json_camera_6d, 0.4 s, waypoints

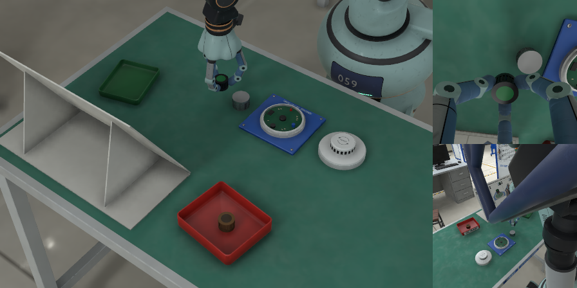R 10 -147 1661, 3 69 72, 54 60 -60, 27, tips 0 -22 146, 19 11 146, -18 10 146. Base. Camera 1172, -3 -69 -72
{"arm": {"position": [0.010, -0.147, 1.661], "rotation": [0.844, -0.402, 0.355, 0.536, 0.599, -0.595], "gripper": 0.027, "thumb": [0.000, -0.022, 0.146], "index": [0.019, 0.011, 0.146], "middle": [-0.018, 0.010, 0.146]}, "base": [0.000, 0.000, 0.000]}

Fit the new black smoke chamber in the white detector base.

{"arm": {"position": [0.119, -0.108, 1.624], "rotation": [0.844, -0.406, 0.352, 0.536, 0.594, -0.600], "gripper": 0.012, "thumb": [0.000, -0.002, 0.136], "index": [-0.006, -0.004, 0.130], "middle": [0.007, -0.004, 0.130]}, "base": [0.000, 0.000, 0.000]}
